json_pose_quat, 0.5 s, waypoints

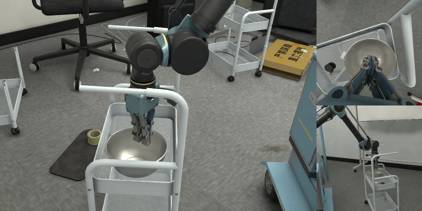R 51 744 453, 0 0 -100, -86 51 -1, 0. Camera -665 706 1015, 84 0 -54, 2 -100 4
{"arm": {"position": [0.051, 0.744, 0.453], "rotation": [0.001, -0.496, 0.868, -0.003], "gripper": 0.000}}

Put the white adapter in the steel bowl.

{"arm": {"position": [0.102, 0.732, 0.458], "rotation": [0.001, -0.445, 0.896, -0.003], "gripper": 0.017}}
